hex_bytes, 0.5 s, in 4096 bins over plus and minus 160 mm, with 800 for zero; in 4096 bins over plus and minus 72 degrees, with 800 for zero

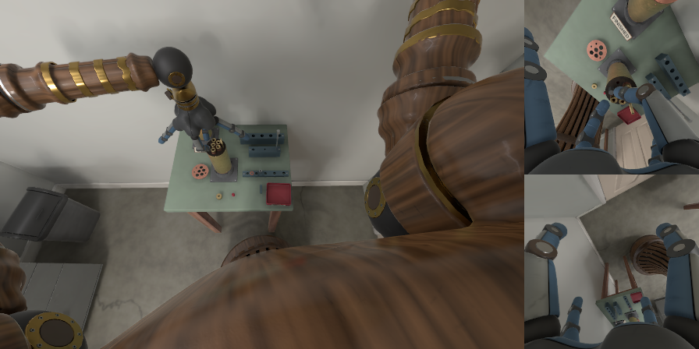R 668 402 284, 0 100 0, -93 0 -37, 195, tips 0 -110 179, 109 0 179, 0 109 179, -109 0 179. L -200 580 401, 0 100 -1, -5 1 100, 19, tips 0 19 179, 146 0 158, 0 -19 179, -146 0 158. Base. Camera 829, 0 91 42, 100 0 0

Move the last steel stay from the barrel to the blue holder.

8088057FC8008008000008008008008008008008008008008008008008007F58227F77FA7F2E7A800800800800800800800800800800800800800800800
